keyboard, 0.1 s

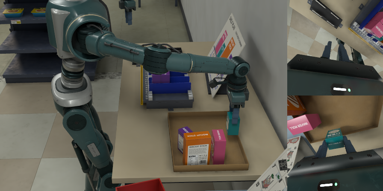R 318 813 1198, 1 100 0, 3 0 100, 49. L -96 695 1936, 0 100 0, 37 0 -93, 24. Base. Camera 1797, -1 51 86, 100 3 0

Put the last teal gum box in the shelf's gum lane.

R> a4 r18 w12 x4
